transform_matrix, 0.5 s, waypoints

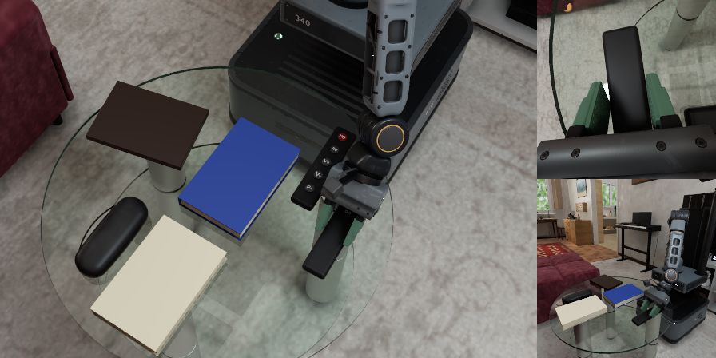R 574 254 28, 71 3 -71, 4 -100 -1, 43. Camera 1111 434 1187, -42 -25 -87, -54 84 2
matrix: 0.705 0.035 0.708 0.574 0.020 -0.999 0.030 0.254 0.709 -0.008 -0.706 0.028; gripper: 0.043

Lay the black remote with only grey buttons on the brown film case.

matrix: 0.707 -0.017 0.707 0.574 -0.016 -1.000 -0.007 0.235 0.707 -0.006 -0.707 0.074; gripper: 0.033
